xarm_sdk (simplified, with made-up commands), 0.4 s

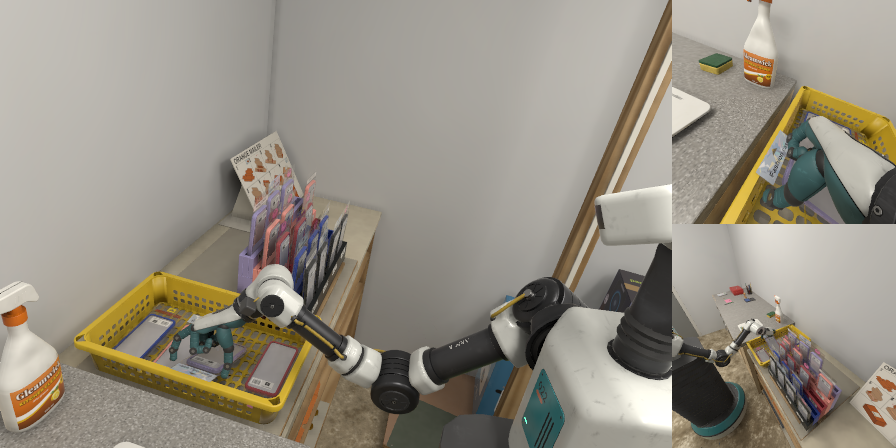R 622 -221 945, 7 39 -92, 99 -9 4, 65, tips 15 -1 124, 21 42 63, 3 114 123, -10 38 59, -21 38 54. Base. Camera 380 444 1650, 2 -89 -45, -99 -9 13
arm.set_servo_cartesian([622.0, -220.5, 945.0, 177.7, -23.5, 85.6])
arm.set_gripper_position(572)
arm.move_thumb(15.2, -1.2, 123.6)
arm.move_index(20.6, 42.3, 63.4)
arm.move_middle(3.2, 114.5, 123.3)
arm.move_ring(-10.3, 37.5, 58.8)
arm.move_little(-21.4, 37.6, 54.2)
base.move(0.0, 0.0, 0.0)

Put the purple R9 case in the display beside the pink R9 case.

arm.set_servo_cartesian([621.6, -220.0, 944.5, 177.7, -22.6, 85.6])
arm.set_gripper_position(522)
arm.move_thumb(14.9, 4.3, 124.3)
arm.move_index(20.7, 41.9, 63.7)
arm.move_middle(4.2, 114.9, 124.1)
arm.move_ring(-10.2, 37.8, 59.1)
arm.move_little(-20.6, 37.4, 54.4)
